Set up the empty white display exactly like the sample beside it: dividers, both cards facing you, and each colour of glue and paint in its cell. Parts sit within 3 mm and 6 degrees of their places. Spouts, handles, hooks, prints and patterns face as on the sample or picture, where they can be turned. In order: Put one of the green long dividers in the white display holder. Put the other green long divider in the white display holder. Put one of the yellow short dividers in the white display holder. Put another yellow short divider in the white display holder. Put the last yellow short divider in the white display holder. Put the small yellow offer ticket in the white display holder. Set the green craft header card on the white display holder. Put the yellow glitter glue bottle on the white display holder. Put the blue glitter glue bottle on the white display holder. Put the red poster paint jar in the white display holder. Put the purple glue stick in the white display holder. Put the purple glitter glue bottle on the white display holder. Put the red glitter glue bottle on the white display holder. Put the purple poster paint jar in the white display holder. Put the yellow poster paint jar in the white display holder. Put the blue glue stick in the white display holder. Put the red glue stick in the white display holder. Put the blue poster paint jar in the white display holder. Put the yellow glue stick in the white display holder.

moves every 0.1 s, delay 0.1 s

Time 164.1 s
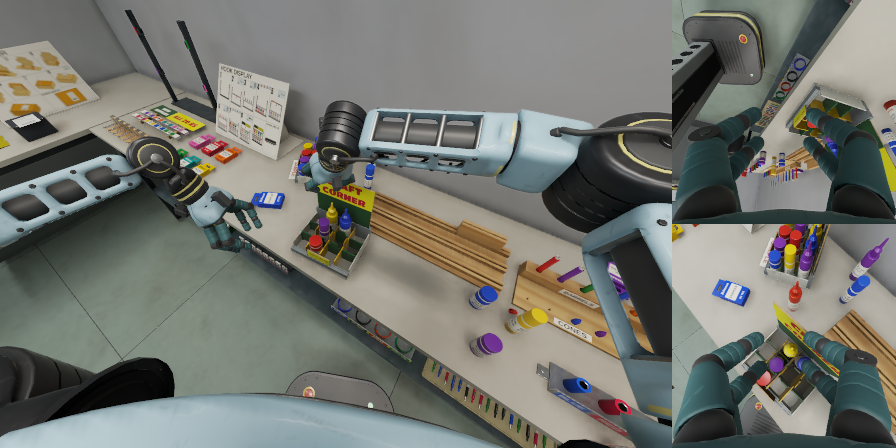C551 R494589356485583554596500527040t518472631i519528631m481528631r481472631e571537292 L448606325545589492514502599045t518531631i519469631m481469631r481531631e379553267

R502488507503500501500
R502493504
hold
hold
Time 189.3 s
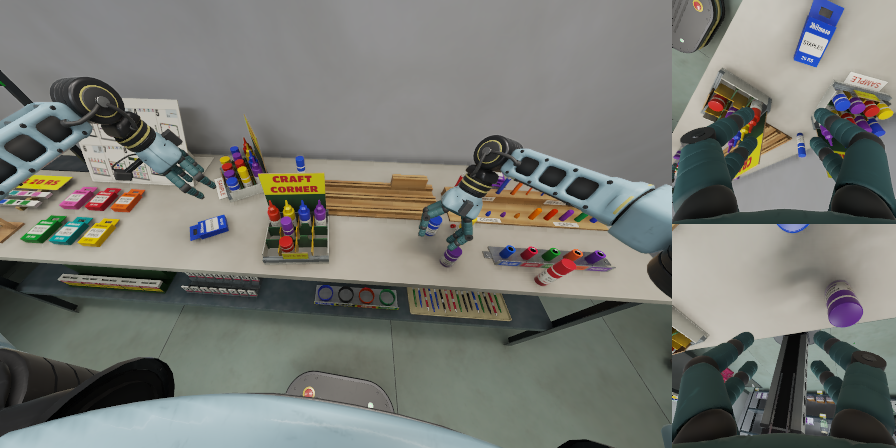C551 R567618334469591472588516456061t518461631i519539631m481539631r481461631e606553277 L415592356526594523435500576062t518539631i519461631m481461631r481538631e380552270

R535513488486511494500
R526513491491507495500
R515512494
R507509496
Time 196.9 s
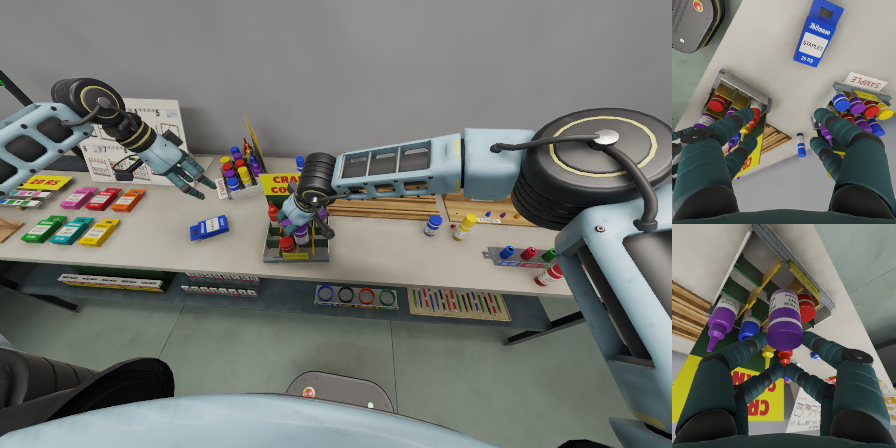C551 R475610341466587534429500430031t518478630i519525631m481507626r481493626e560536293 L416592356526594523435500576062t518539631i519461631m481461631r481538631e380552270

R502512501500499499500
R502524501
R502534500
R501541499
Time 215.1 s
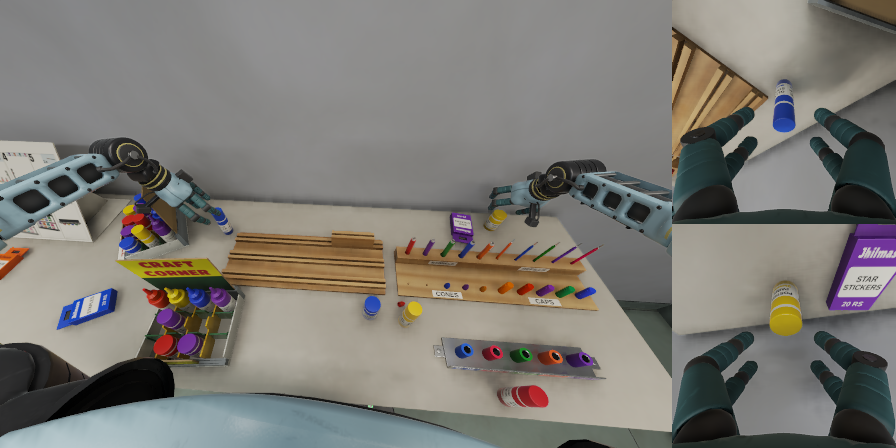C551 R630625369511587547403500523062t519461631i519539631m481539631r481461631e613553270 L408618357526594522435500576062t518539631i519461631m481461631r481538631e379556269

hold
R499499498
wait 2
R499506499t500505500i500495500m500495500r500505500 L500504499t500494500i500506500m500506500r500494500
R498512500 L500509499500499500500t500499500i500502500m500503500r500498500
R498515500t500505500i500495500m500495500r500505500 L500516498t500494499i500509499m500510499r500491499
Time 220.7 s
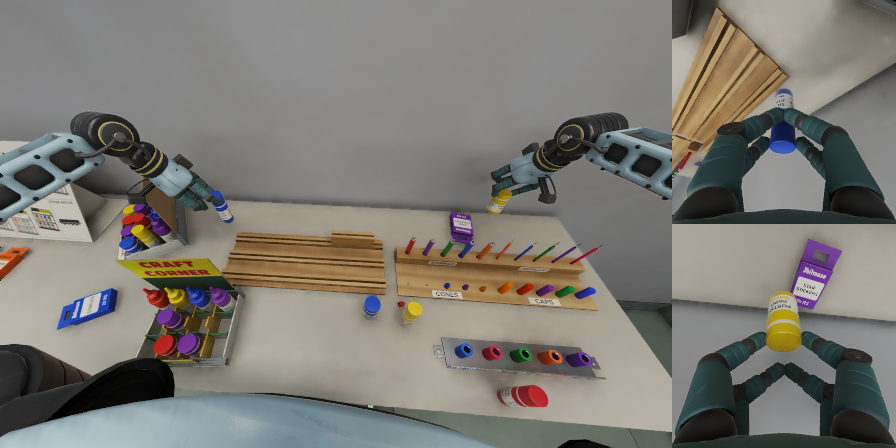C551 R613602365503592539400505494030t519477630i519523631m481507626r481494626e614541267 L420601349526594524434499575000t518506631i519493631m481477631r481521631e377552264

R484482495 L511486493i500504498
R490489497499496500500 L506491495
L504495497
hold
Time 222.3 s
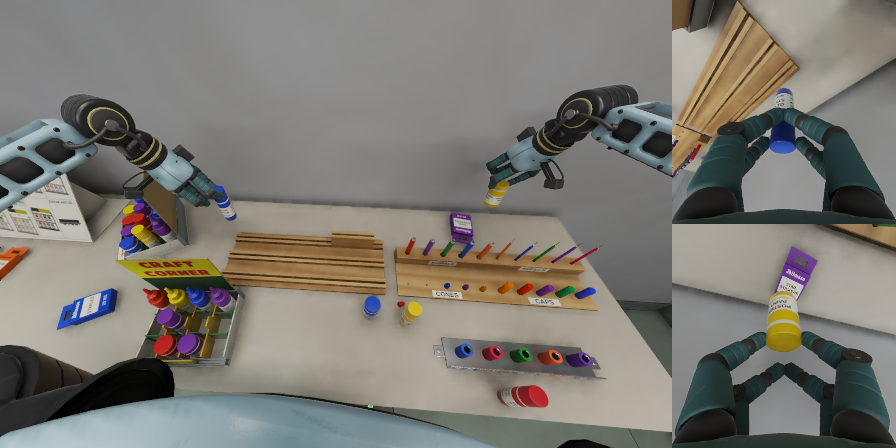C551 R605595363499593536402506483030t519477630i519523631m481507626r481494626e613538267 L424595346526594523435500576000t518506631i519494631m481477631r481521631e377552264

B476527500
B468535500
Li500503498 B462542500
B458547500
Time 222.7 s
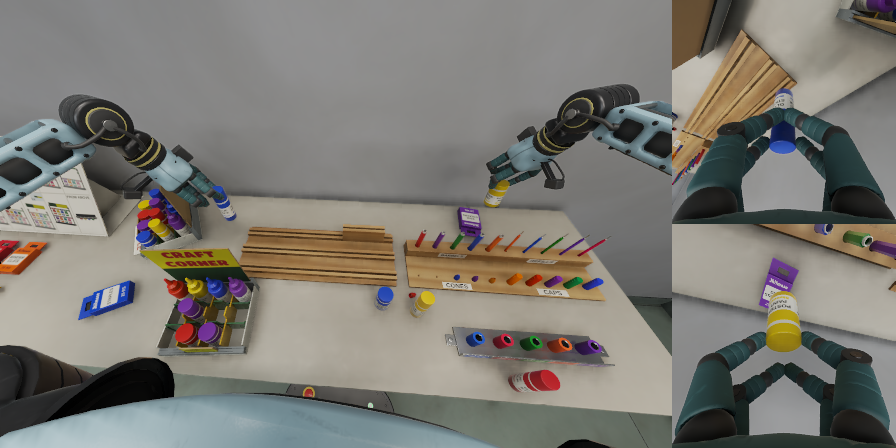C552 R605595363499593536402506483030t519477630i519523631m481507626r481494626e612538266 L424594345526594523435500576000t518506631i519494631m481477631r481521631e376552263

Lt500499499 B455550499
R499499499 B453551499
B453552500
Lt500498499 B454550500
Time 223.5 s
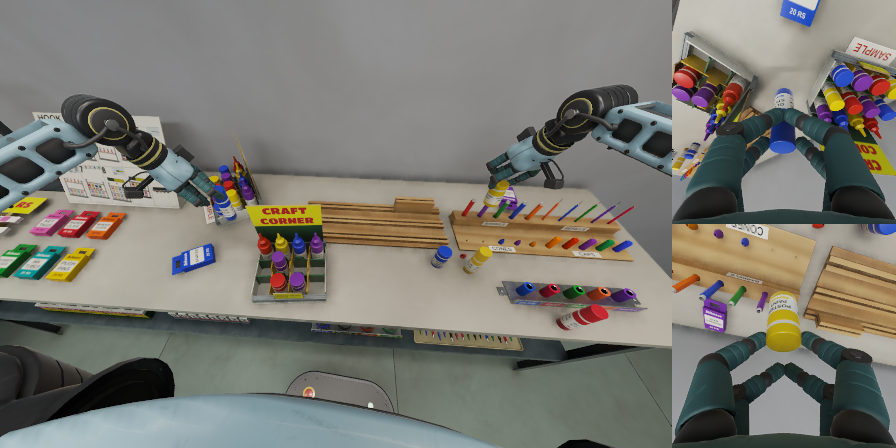C551 R605594364499593536402506483030t519477630i519523631m481507626r481494626e614538268 L425595346526594523435500576000t518507630i519493630m481477631r481521631e378552265

B482521500
B489512500
hold
hold
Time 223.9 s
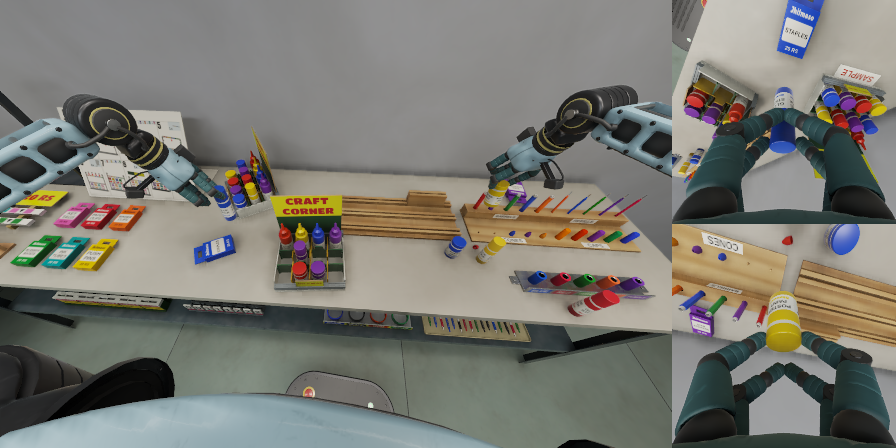C551 R606594364499593536402506483030t519477630i519523631m481507626r481494626e614539268 L425595346526594523435500576000t518507630i519493630m481477631r481521631e379552265

hold
hold
Li500504499
hold
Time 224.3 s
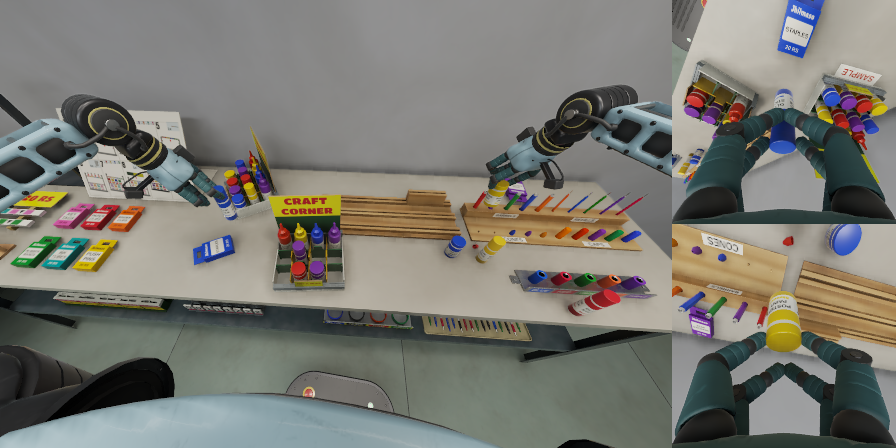C551 R605595363499593536402506483030t519477630i519523631m481507626r481494626e613538267 L424595346526594523435500576000t518507630i519493630m481477631r481521631e377552264

hold
hold
hold
hold
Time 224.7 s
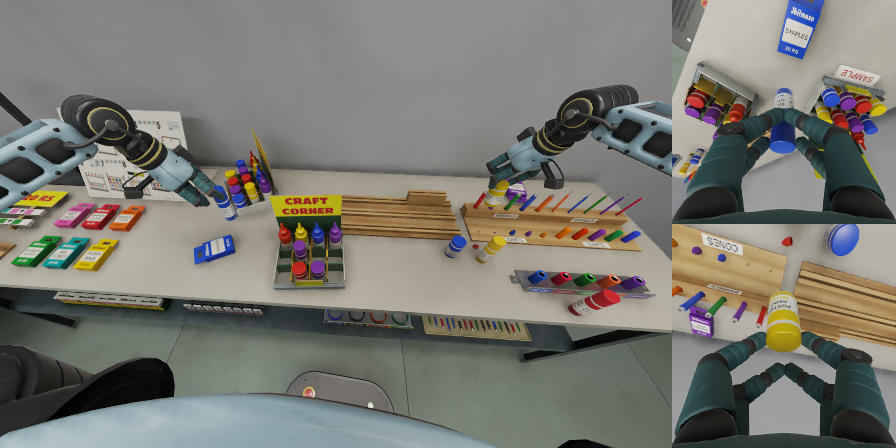C551 R605595363499593536402506483030t519477630i519523631m481507626r481494626e613538267 L424595346526594523435500576000t518507630i519494631m481477631r481521631e377552264

hold
hold
hold
hold
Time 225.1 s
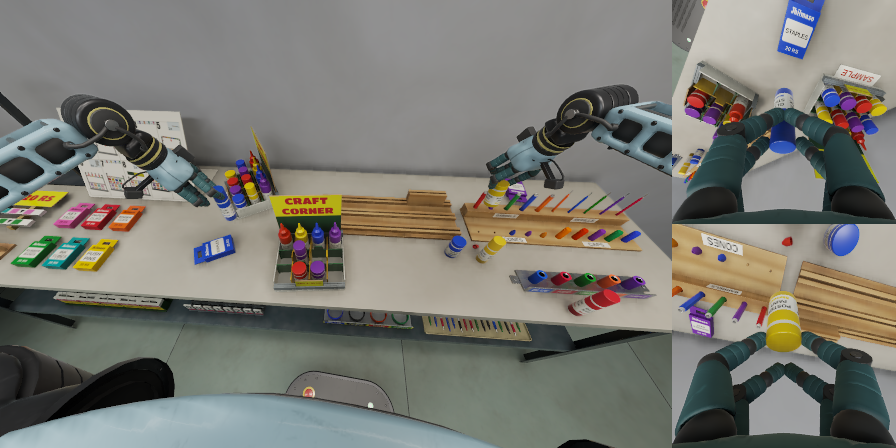C551 R605595363499593536402506483030t519477630i519523631m481507626r481494626e613538267 L424595346526594523435500576000t518507630i519494631m481477631r481521631e377552264

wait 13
Li500503499
hold
Rt500512497
hold
Li500503498
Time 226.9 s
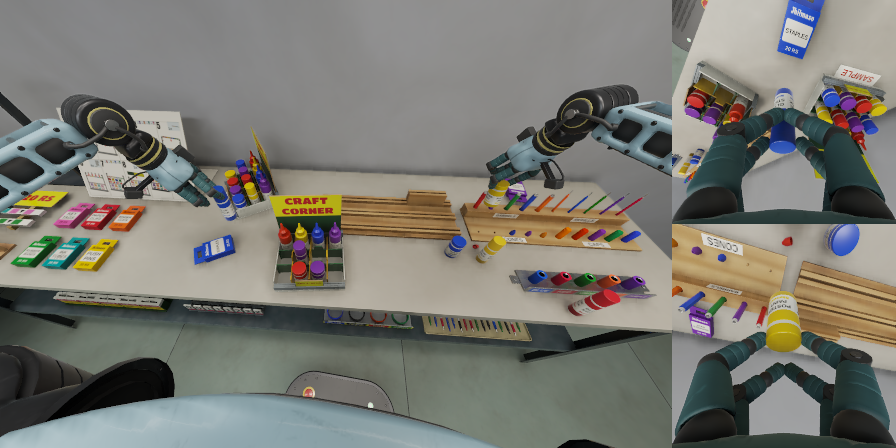C551 R605595363499593536402506483030t519476631i519523631m481507626r481494626e613538267 L424595346526594523435500576000t518507630i519494631m481477631r481521631e377552264

hold
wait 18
R493499496
R484500493500498500500 Li500504499
R468501487498494500500
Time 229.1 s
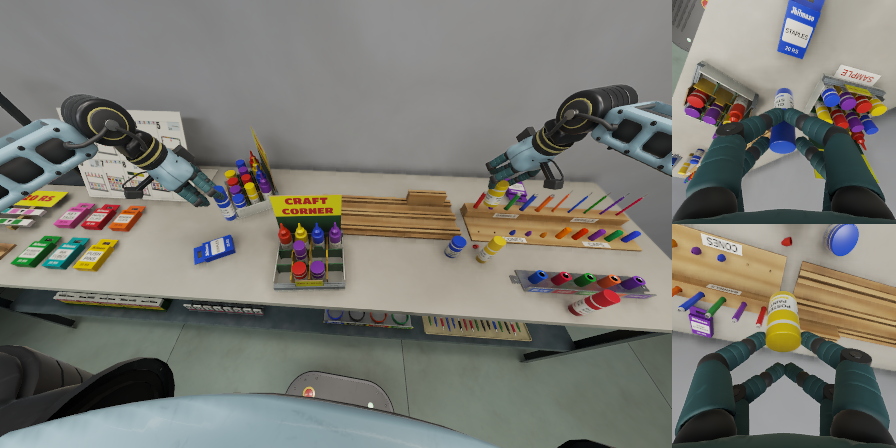C551 R604595363499593536402506483030t519476631i519523631m481507626r481494626e613538267 L424595346526594523435500576000t518507630i519493630m481477631r481521631e377552264

R453503482497488500500
R442504476495483499500
R436504472495479499500
R433504470494477500500
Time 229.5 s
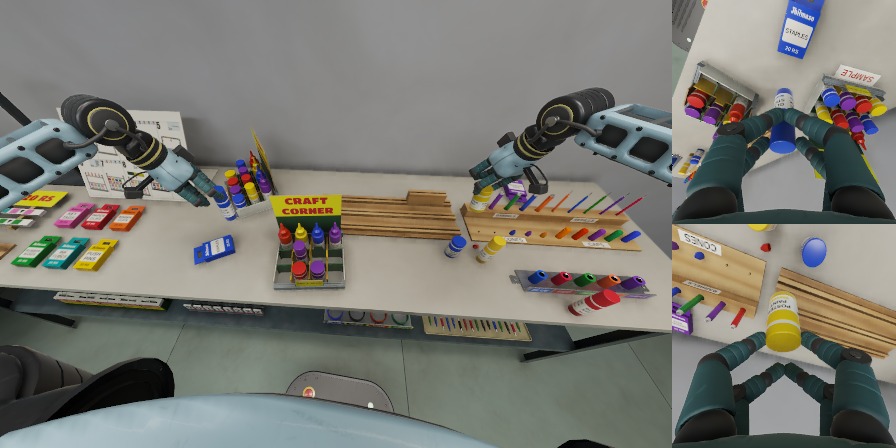C551 R591596358496594533404506471030t519476631i519523631m481507626r481494626e614537266 L424595346526594523435500576000t518507630i519494631m481477631r481521631e377552264

R432505468495476501500
R432505467495475501500e494495506
R432505466495475502500
R432505465496475502500
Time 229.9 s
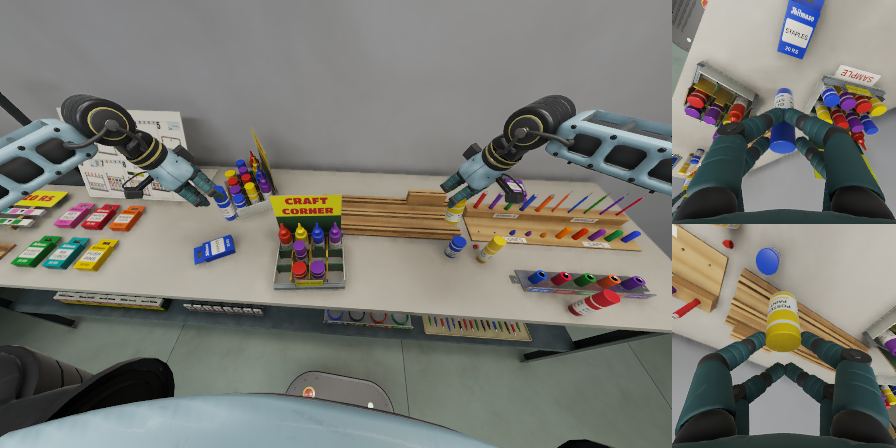C551 R570597349489596527414504449030t519476631i519523631m481507626r481494626e613537267 L424595346526594523435500576000t518507630i519494631m481477631r481521631e377552264

R432505465496475503500
R432505465497475503500
R432505466497475503500
R432505466498475504500
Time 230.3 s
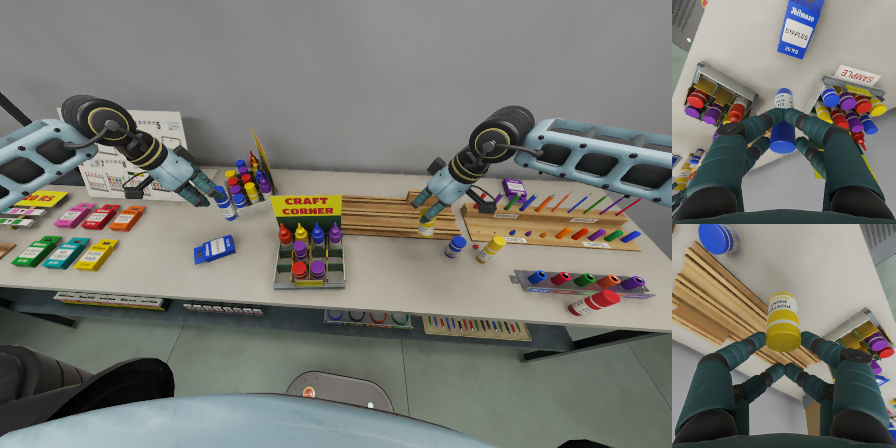C551 R550599339481596519430500429030t519476631i519523631m481507626r481494626e610536270 L424595346526594523435500576000t518507630i519494631m481477631r481521631e378552264

R431505467498475504500e479500521
R431505468498475505500e475501523
R430505470499475505500e473502524
R430505472499475506500e469506526
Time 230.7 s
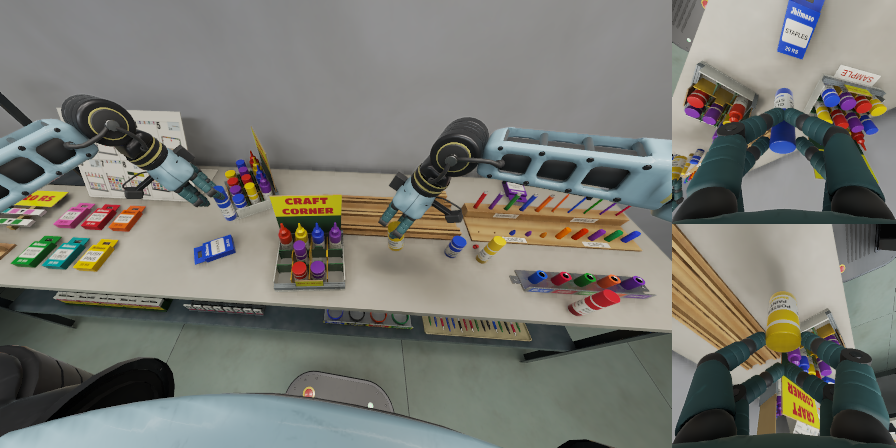C551 R529601329474596511450497413030t519476631i519523631m481507626r481494626e605535276 L424595346526594523435500576000t518507630i519494631m481477631r481521631e378552264

R429505474500475507500e466507526
R429505476501475507500
R428505478501476508500
R427505481502476508500
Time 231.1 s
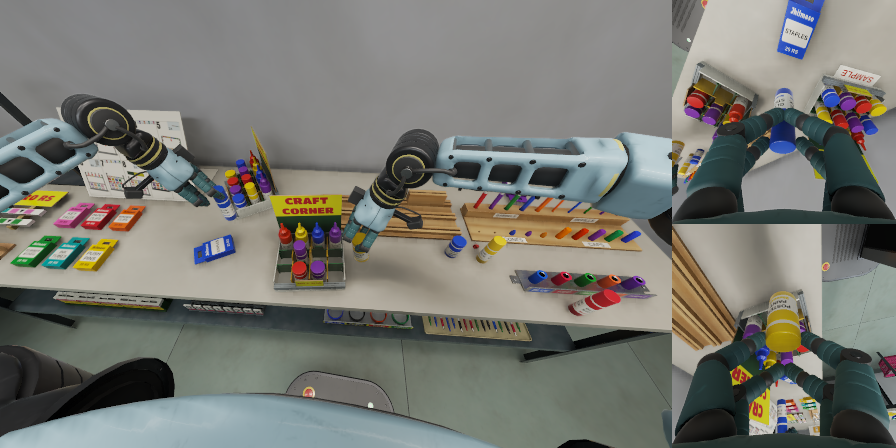C551 R508602321466594503475494403030t519476631i519523631m481507626r481494626e595537283 L424595346526594523435500576000t518507630i519494631m481477631r481521631e378552264

R426505485502477508500
R425505488503477509500
R425505492503477509500
R427507495504478509500
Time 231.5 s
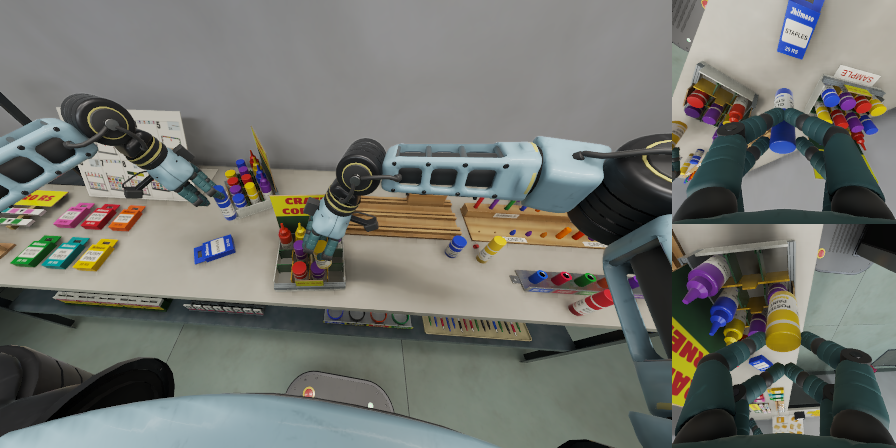C551 R485604317460591496499495400030t519476631i519523631m481507626r481494626e580541291 L425594346526594523435500576000t518507630i519494631m481477631r481521631e378552264

R433509498504481509500 Li500503499
R447511500503486507500
R462512501
R478511501
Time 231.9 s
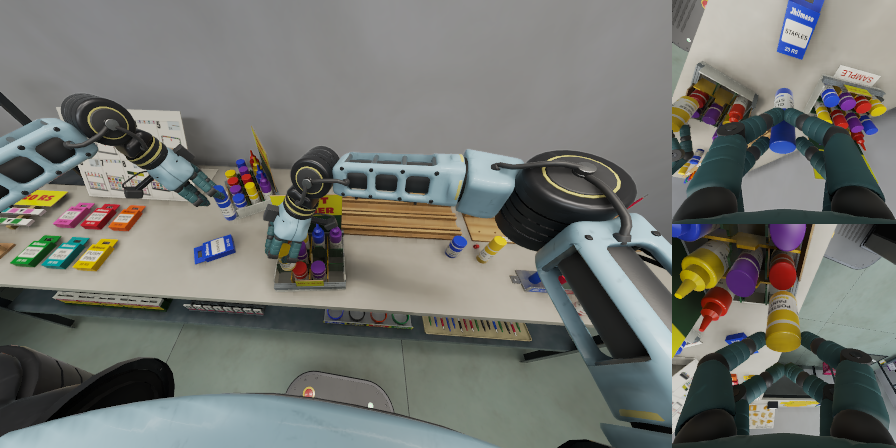C551 R466607316454588490519498402030t519476631i519523631m481507626r481494626e564548295 L425594346526594523435500576000t518507630i519493631m481477631r481521631e378552264

R490509500501499502500
hold
hold
hold
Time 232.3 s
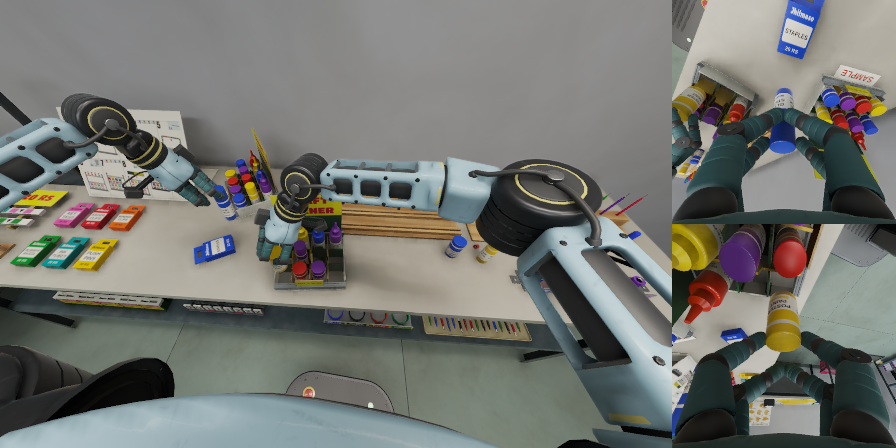C551 R462610316453588489521499402030t519476631i519523631m481507626r481494626e559551295 L425594346526594523435500576000t518507630i519493631m481477631r481521631e378552264

hold
hold
hold
hold
R502499499
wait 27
R501505499
R501513499
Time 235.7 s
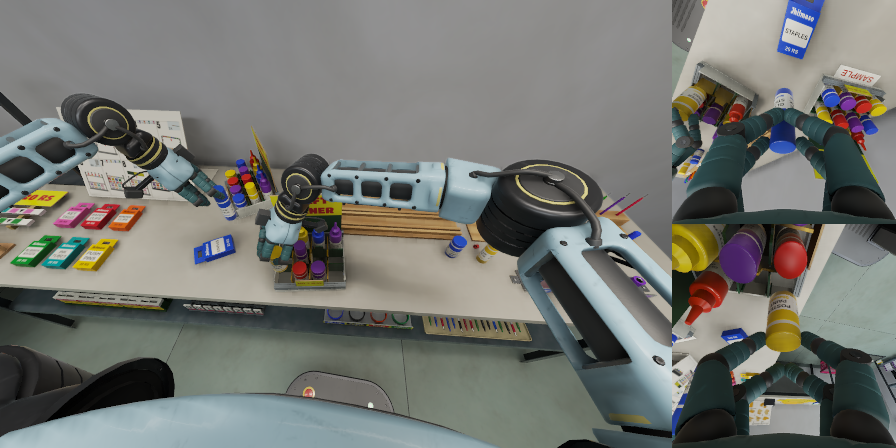C551 R462610317453587490521500402030t519476631i519523631m481507626r481494626e559551295 L425594346526594523435500576000t518507630i519493631m481477631r481521631e378552264

R501525499
R502535498 Li500504499
R502541498 Li500504499
R501540498 Li500504498
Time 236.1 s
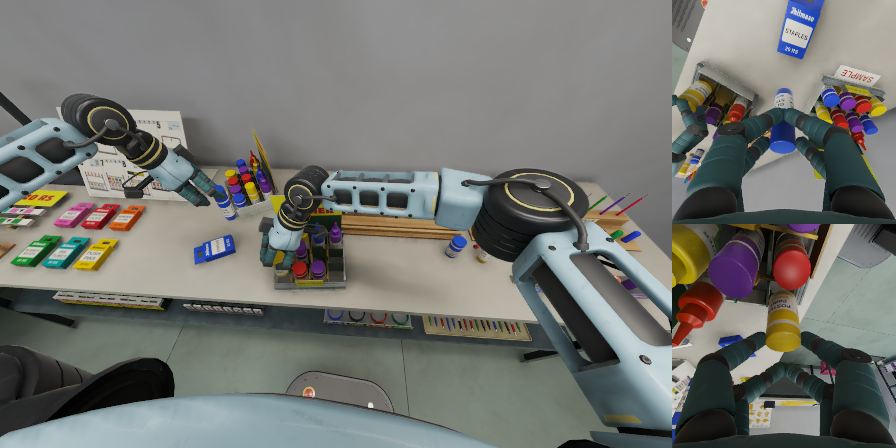C551 R462617317452587489521500402030t519476631i519523631m481507626r481494626e559554295 L425594346526594523435500576000t518507630i519494631m481477631r481521631e378552264

R501534498
R501524498
R501516499
R501509499
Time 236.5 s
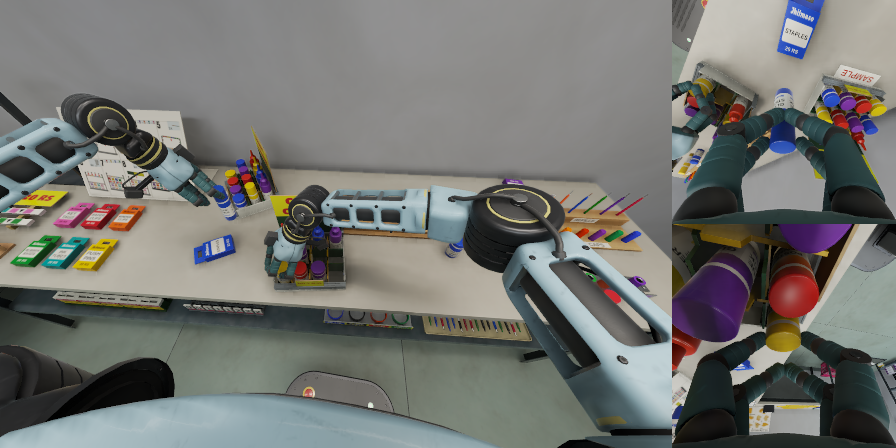C551 R462628316453587489521500402030t519476631i519523631m481507626r481494626e558560294 L425594346526594523435500576000t518507630i519494630m481477631r481521631e378552264

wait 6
Rt500506499i500490497m500498499r500502499
R501499499t500499500i500501500m500501500r500499500
Rt500498500i500502500m500502500r500498500
Rt500496500i500504500m500504500r500496500
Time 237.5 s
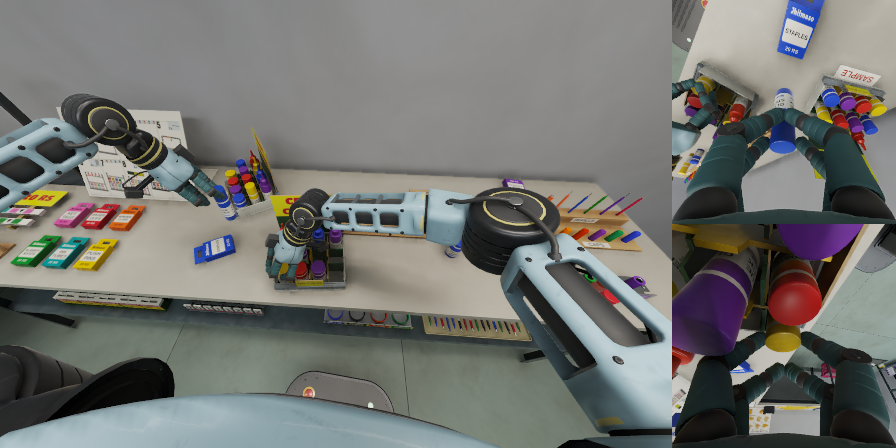C551 R462629317453587490521500402032t519475631i519524631m481507626r481493626e557561294 L425594346526594523435500576000t518507630i519494630m481477631r481521631e378552264

Rt500489500i500512500m500518503r500481503 Li500503499
Rt500483500i500518500m500527504r500473504
Rt500490500i500512500m500525504r500475504
Ri500506500m500517502r500483502
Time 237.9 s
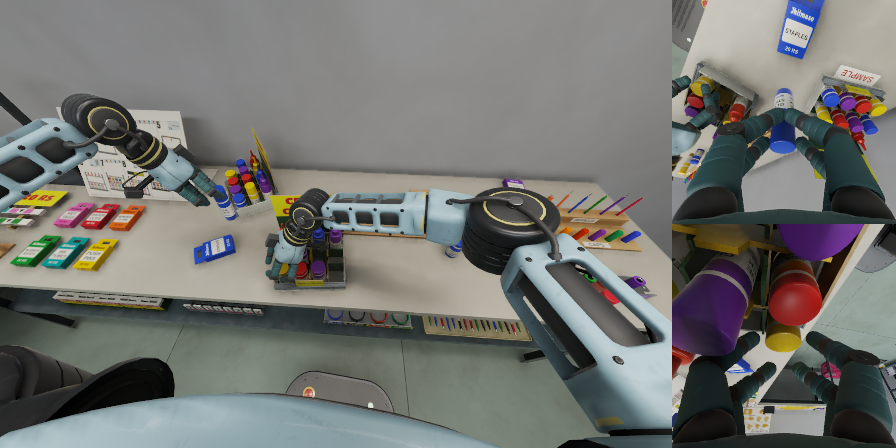C551 R462629317453587490521500402053t519464631i519534631m481522629r481479629e557561294 L425594346526594523435500576000t518507630i519494631m481477631r481521631e378552264

Rm500509501r500491501
Rr500495500
hold
hold
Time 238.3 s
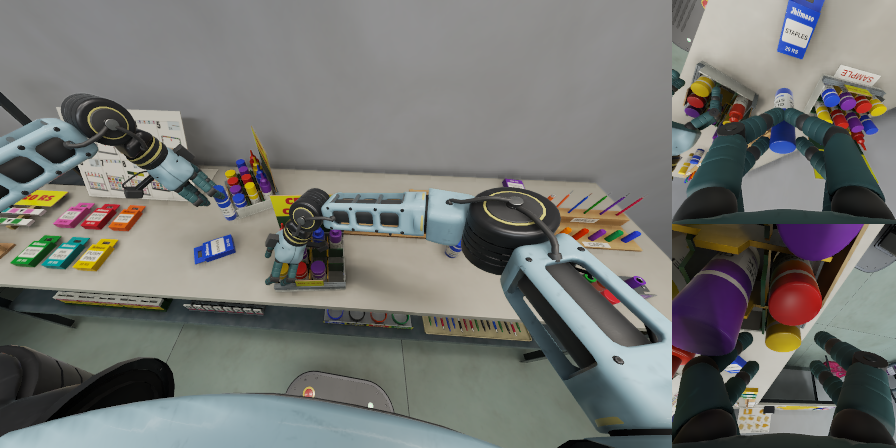C551 R462629317453587490521500402063t519460631i519540631m481538631r481462631e557561294 L425594346526594523435500576000t518507630i519494631m481477631r481521631e378552264

Rm500501500r500499500
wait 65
R501491499 L508498494
R502481498 L517497489500499500500
R509464498500501499500 L533496480500497500500
R520452496499504498500 L548494472500495500500
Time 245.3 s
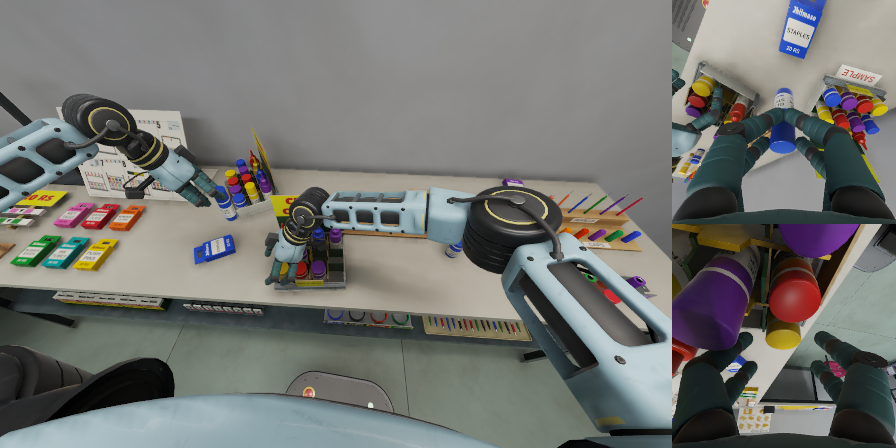C551 R462627316453587490521500402063t519460631i519540631m481539631r481461631e558560294 L426594345526594523434500575000t518507630i519494631m481477631r481521631e378552264

R538451494499507497500 L560493465500493500500
R554457492498510496500 L566493462500492500500
R567469490498512496500 L568495460499492500500
R574480489497514495500e563474484 L566497462499493500500
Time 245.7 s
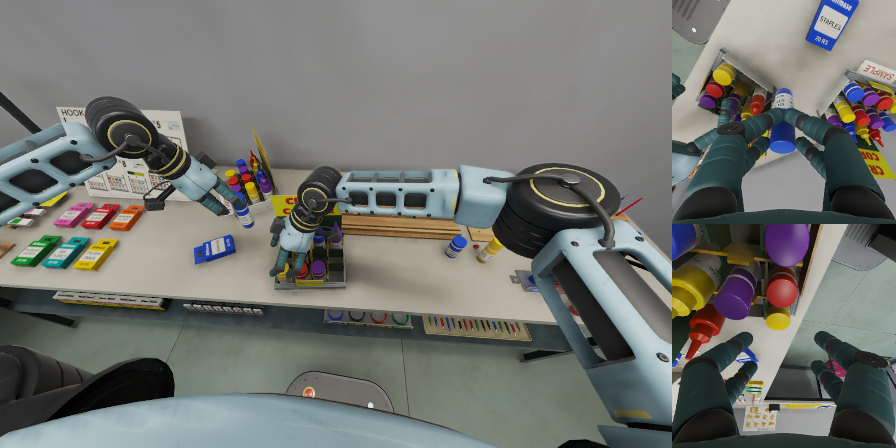C551 R471614316454588492515499401063t519460631i519540631m481539631r481461631e567551295 L442593337524594525430499571000t518507630i519494631m481477631r481521631e379552266

R577490488497514495500e564477478 L554502468499494499500
R579496488497515495500e562481473 L539506476
R579500487498515495500e563487467 L523508485500497499500
R579501487498515495500e562493462 L511507492
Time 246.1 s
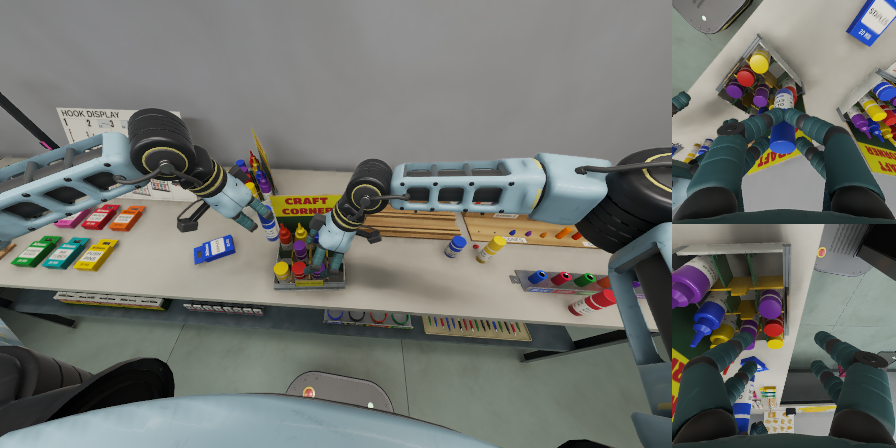C551 R493609313457590497500496400063t519460631i519540631m481539631r481461631e586543289 L458593327522594526425500566000t518507630i519494631m481477631r481521631e381553274

R579502487498515495500e560497457 L505505496
R580502488498515496500e556498452 L502503498500500500500
R580502488498515496500
R580503488498515496500
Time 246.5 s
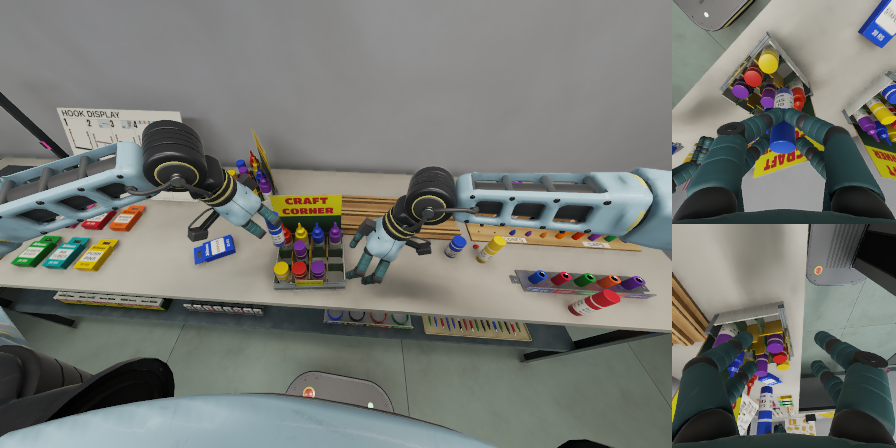C551 R516610310461592502484496401063t519460631i519540631m481539631r481461631e605541277 L461595325523594526424500565000t518507630i519494631m481477631r481521631e382554275

R580503487498515496500
R580503487498515496500
R579503487499515496500 L500499499
R579503488499515496500
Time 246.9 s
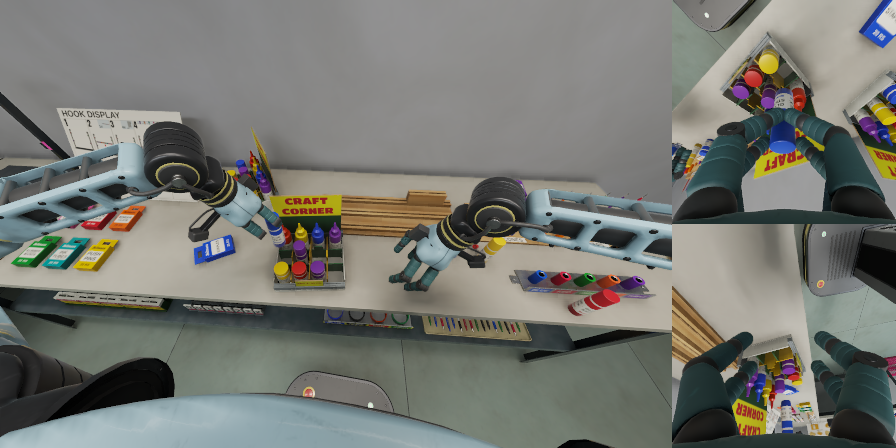C551 R540611307465593507469495405063t519460631i519540631m481539631r481461631e620543259 L461596325523594526424500565000t518507630i519494631m481477631r481521631e382554275

R579503488499515497500
R580503488499515497500
R580503488500516497500
R580503487500516497500
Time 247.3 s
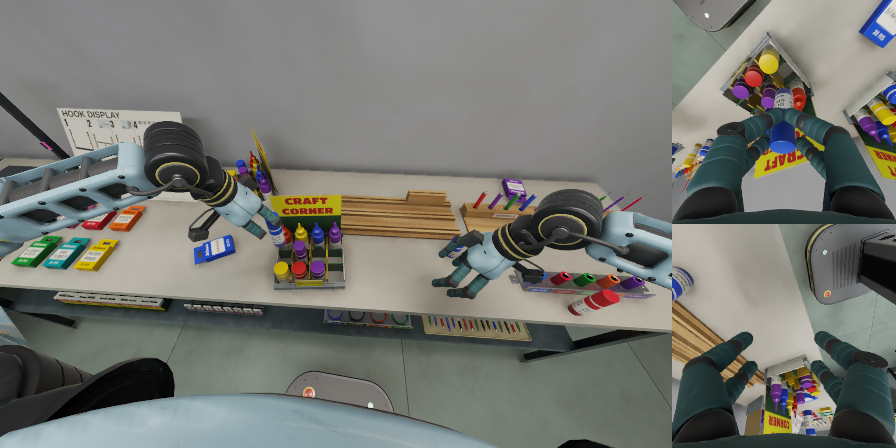C551 R564611305468594512454495411063t519460631i519540631m481539631r481461631e627548238 L461595325522594526424500565000t518507630i519494631m481477631r481521631e382554275

R580503487500516497500
R580503487500516498500
R580503488500516498500e494515458
R580503487500516498500e493516465
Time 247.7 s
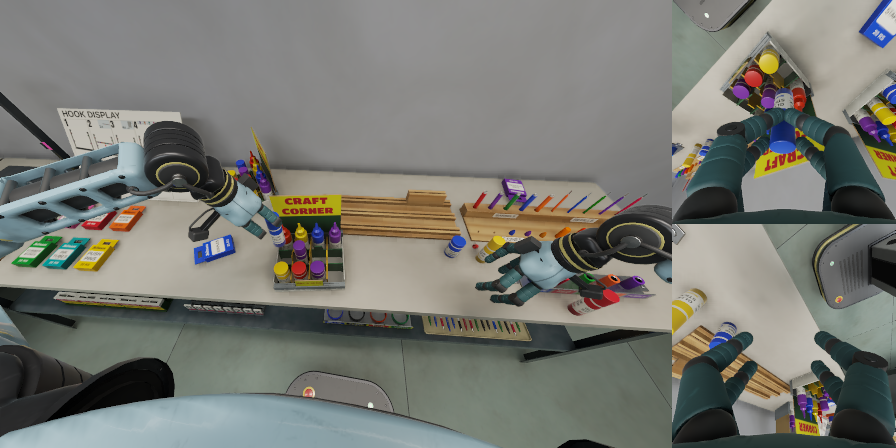C551 R587612302472595517440497420063t519460631i519540631m481539631r481461631e628554220 L461595325522594526424500565000t518507630i519494631m481477631r481521631e382554275

R580503488500516498500
R580503488501516498500
R580503487501516499500
R580503487501516499500
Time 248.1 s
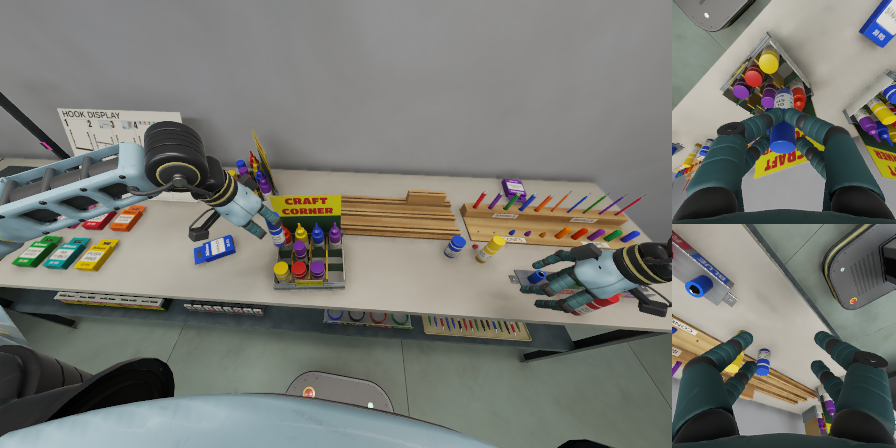C551 R611613299476595522428498431063t519460631i519540631m481539631r481461631e626558210 L461596325522594526424500565000t518507630i519494631m481477631r481521631e382554276

R579502487501515499500
R579503487502515499500e500502500
R578504488502514499500e501501504
R574506489502513499500e503500510
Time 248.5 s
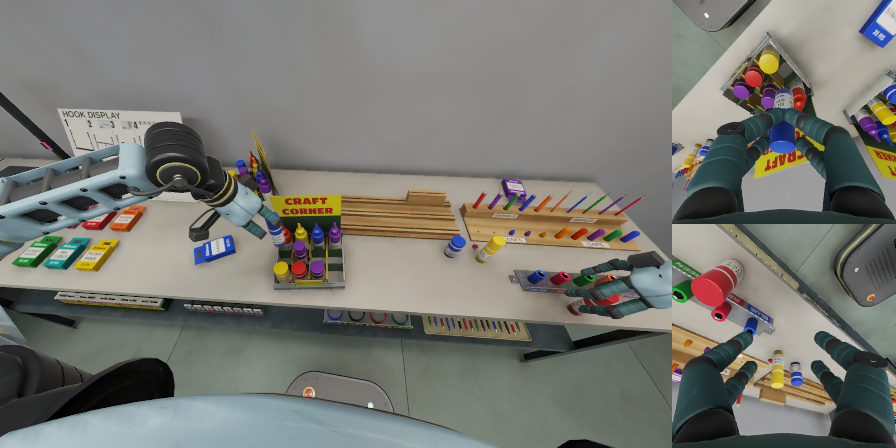C551 R635613296480594526418499443063t519460631i519540631m481539631r481461631e625559208 L461596325522594526424500565000t518507630i519494631m481477631r481521631e382554276

R561509490501510499500 Li500504499
R544511492
R526511495 Li500504498
R513509497
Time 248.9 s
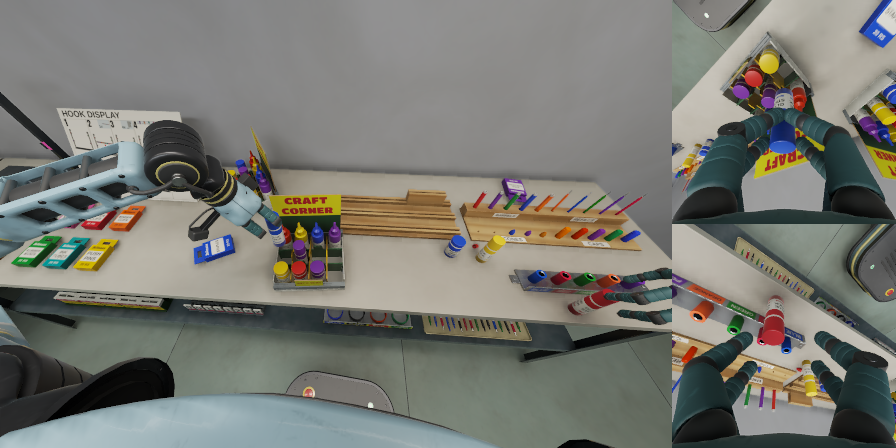C551 R655615293483594530412499452063t519460631i519540631m481539631r481461631e626558211 L461595325522594526424500565000t518507630i519494631m481477631r481521631e382554276

R506506498
hold
R500501499
hold
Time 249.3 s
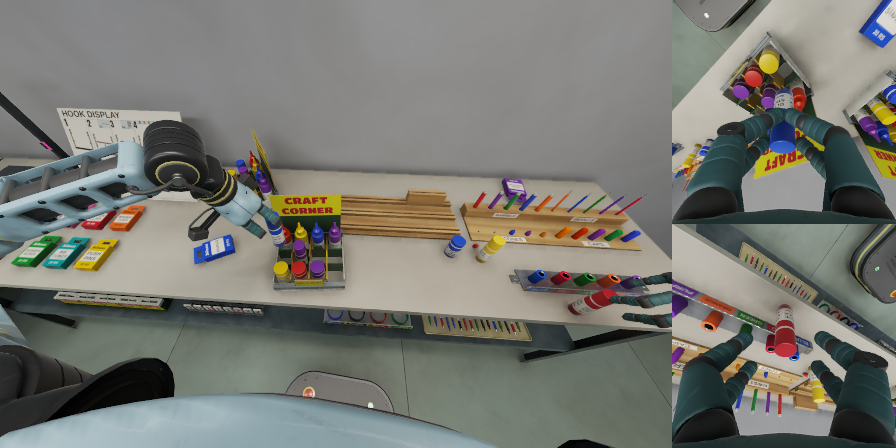C551 R658618293484594530412500453063t519460631i519540631m481539631r481461631e626557212 L461595325522594526424500565000t518507630i519494630m481477631r481521631e382554276

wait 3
R498499499 L498500499
hold
hold
R498499499 L498500499
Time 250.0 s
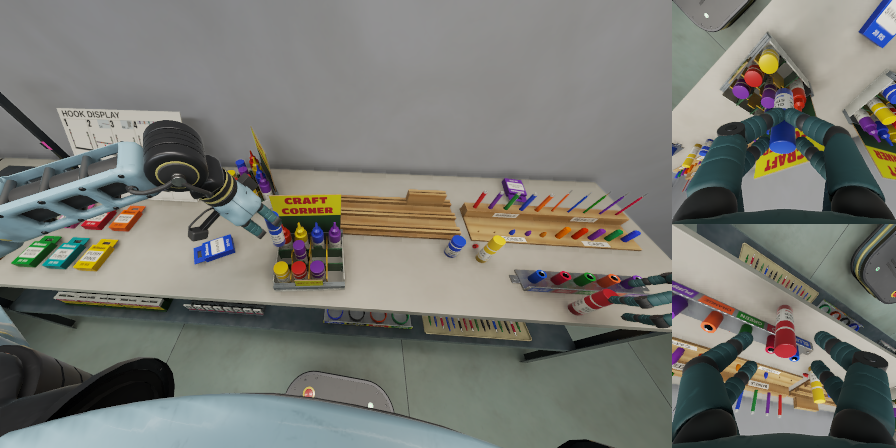C551 R658618293484594530412500453063t519460631i519540631m481539631r481461631e626557212 L461595325522594526424500565000t518507630i519494630m481477631r481521631e382554275

hold
hold
hold
Li500503499
hold
hold
L499499499
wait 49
R499503500t500510500i500490500m500491500r500510500 L498506500500500499500
R498508500t500512500i500488500m500488500r500512500 L497515500500500497500
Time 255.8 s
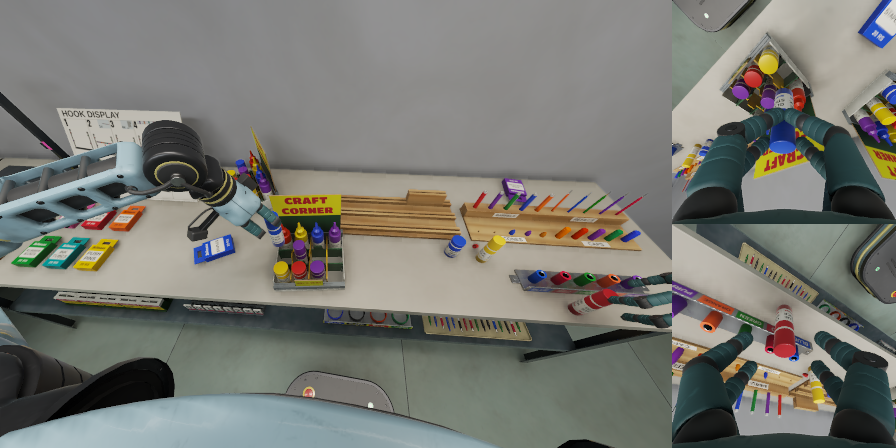C551 R658618293484594530412500453063t519460631i519540631m481539631r481461631e626557212 L461595325522594526424500565000t518507630i519494631m481477631r481521631e382554275

R498515500500501500500t500502500i500497500m500497500r500503500 L497528500
R498519499t500506499i500490498m500490498r500510498 L498538500
R498518499t500503499i500497499m500497499r500503499 L499545499
R499514499t500509499i500489498m500489498r500511498 L499549499
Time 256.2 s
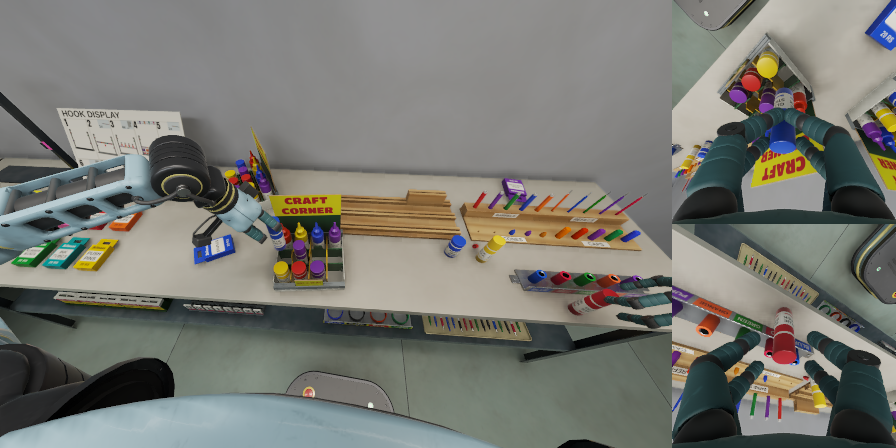C551 R658622293484594530411500454047t519468631i519531631m481531631r481469631e626557212 L460602326524593526424502565000t518507630i519494631m481477631r481521631e381555273

Rt500502500i500498500m500497500r500503500 L499549499
Rt500506499i500490498m500490498r500510498 L499547498e502508502
Rt500498501i500503501m500504501r500496501 L499539498
L499530498
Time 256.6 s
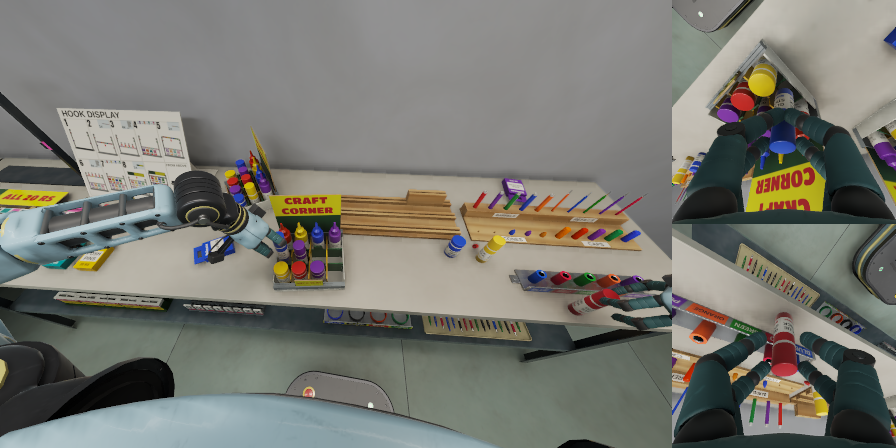C551 R657625293484594530411500454032t519475630i519523630m481523630r481477630e626557213 L460617326525593526424502565000t518507630i519494631m481477631r481521631e381558273

Ri500506502m500506502r500493502 L499519499
Rm500503501r500497501 L499511499
L499506499
hold
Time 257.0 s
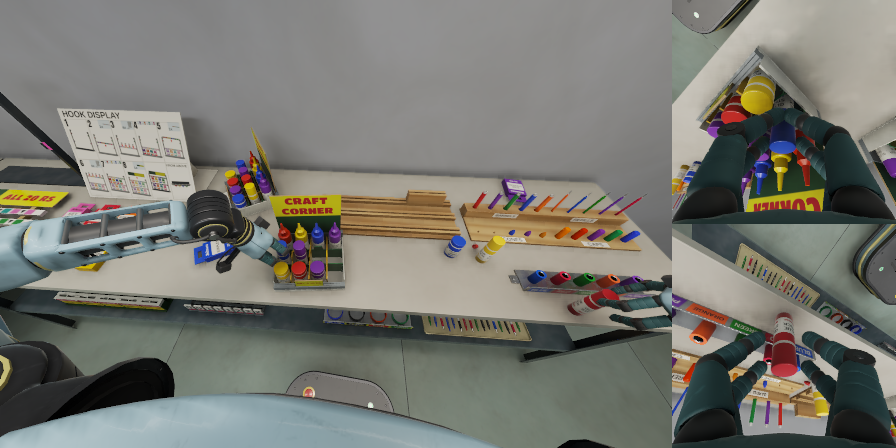C551 R658626293484594530411500454038t519473631i519527631m481528631r481472631e627557213 L460625326525593526424502565000t518507630i519494631m481477631r481521631e381560274

Li500504498
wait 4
R499500499t500503500i500497500m500497500r500503500 L499499499
R498501500t500505500i500495500m500494500r500505500 Lt500502500i500499499m500504499r500498499
Rt500505500i500495500r500505500 Lt500514502i500486501m500498500r500504500
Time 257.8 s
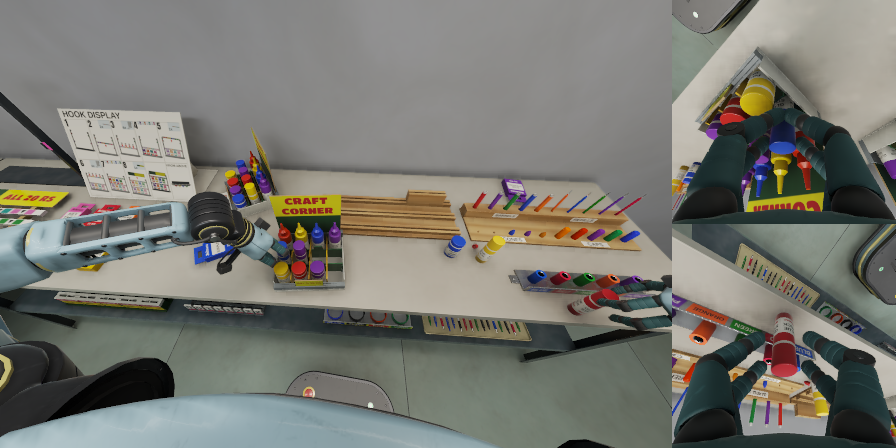C551 R658626293484594530411500454037t519473631i519527631m481527631r481473631e627557213 L460625326525593526424502565000t518507630i519494630m481477631r481520631e381560274

Rt500505500i500495500m500494500r500505500 Lt500524501i500475501m500494500r500509500
Rt500505500i500495500m500494500r500505500 Lt500523500i500476501m500493500r500509500
Rt500505500i500495500m500499500r500501500 Lt500513499m500494500
Rt500505500i500495500 Li500493499
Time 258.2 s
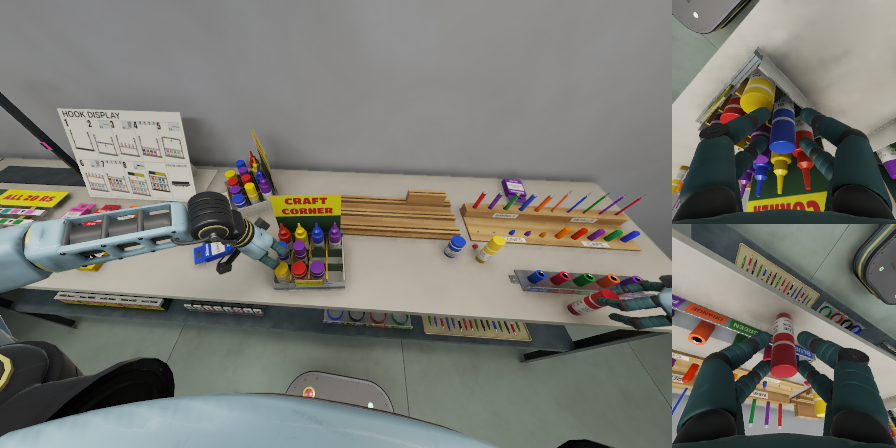C551 R657626293484594530411500454025t519480631i519521631m481522632r481477631e627557213 L460625326525593526424502565037t518528631i519474632m481473631r481527631e381560274

Rt500505500i500495500
Rt500505500i500495500 Lt500499500i500500499
Rt500505500i500495500 Li500501500
Rt500505500i500495500
